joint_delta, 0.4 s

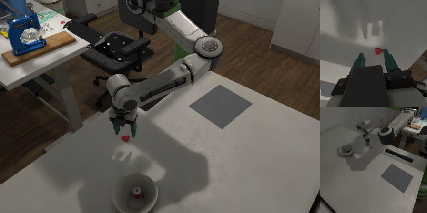R joints -87 78 103 108 -73 -82 -52, 671 207 882, 1 1 -100, 48 -88 -1, 57. Torso joints 451. Camera 1110 760 1690, -55 -47 -70, -65 76 0

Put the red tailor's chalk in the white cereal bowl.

R494457547521556516465500
